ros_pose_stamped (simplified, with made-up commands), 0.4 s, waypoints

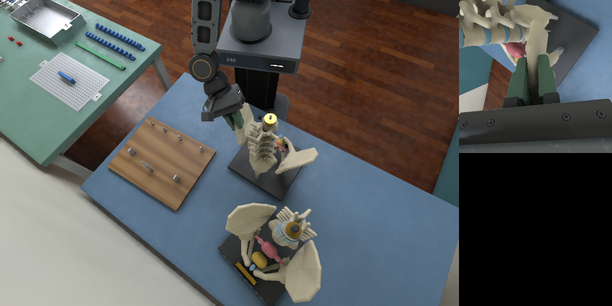R 473 44 273, 36 50 -79, 26 -87 -43, 11. Base. Camera 818 151 868, -38 -16 -91, -24 97 -7
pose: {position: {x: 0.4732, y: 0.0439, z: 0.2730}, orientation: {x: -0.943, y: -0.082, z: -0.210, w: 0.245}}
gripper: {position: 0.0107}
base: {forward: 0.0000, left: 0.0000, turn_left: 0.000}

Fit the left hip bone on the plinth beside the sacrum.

pose: {position: {x: 0.4744, y: 0.0458, z: 0.2667}, orientation: {x: -0.940, y: -0.068, z: -0.218, w: 0.254}}
gripper: {position: 0.0004}
base: {forward: -0.0001, left: 0.0000, turn_left: 0.000}
